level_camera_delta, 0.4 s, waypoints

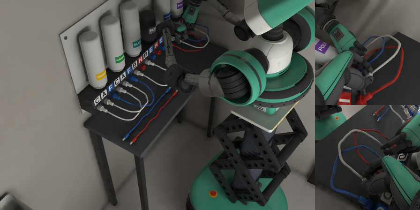R 160 1107 1617, 7 94 34, -49 33 -81, 6, tips 15 35 124, 24 55 125, 7 57 126, -10 43 56, -22 42 51. L 85 1106 1504, 2 97 24, -58 21 -79, 7, tips 15 -35 124, 24 -56 125, 6 -57 125, -10 -42 56, -22 -42 51. Base. Camera 1241, -2 73 68, 100 3 0

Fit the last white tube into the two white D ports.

R492500506500500501494t502522492i497489496m498488494r500500500l500500500 L492501505500500500493t502480492i498509496m500510495r500500500l501500501 B500500500
